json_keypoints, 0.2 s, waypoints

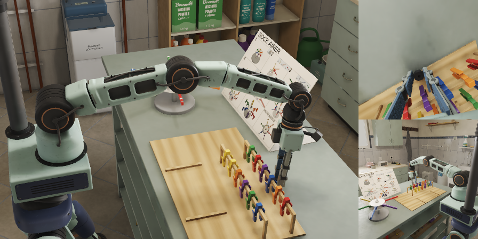R 679 -138 896, -13 -9 -99, -24 -96 12, 29. Base. Camera 3 -1294 1980, 24 80 -55, 96 -28 0
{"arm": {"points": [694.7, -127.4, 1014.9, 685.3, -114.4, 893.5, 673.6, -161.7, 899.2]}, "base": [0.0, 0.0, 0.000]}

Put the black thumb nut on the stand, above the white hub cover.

{"arm": {"points": [693.1, -127.4, 1032.4, 684.7, -128.4, 912.3, 679.8, -147.7, 914.4]}, "base": [0.0, 0.1, 0.000]}
